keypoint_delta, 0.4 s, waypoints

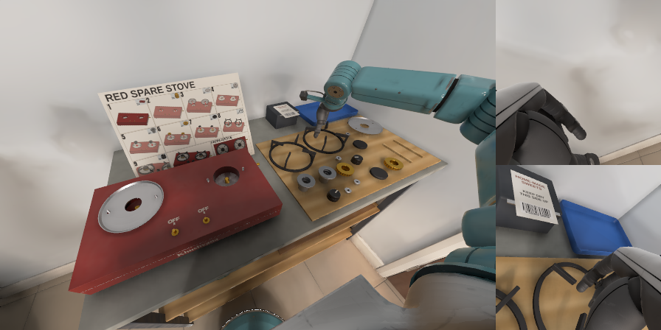R 264 353 533, -3 100 -6, 42 7 90, 44, tips 15 6 124, 15 87 125, 7 43 74. L -643 267 124, 1 100 0, 65 0 -76, 10, tips 15 -29 124, 16 -65 125, 6 -43 74. Base. Head -23 46. Camera 1275, 0 72 70, 100 0 0

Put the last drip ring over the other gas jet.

R601512553469499521523499490t500500500i500499500m500500500 L500501500503499496497499502t500500500i500500500m500500500 B500498500 E501500
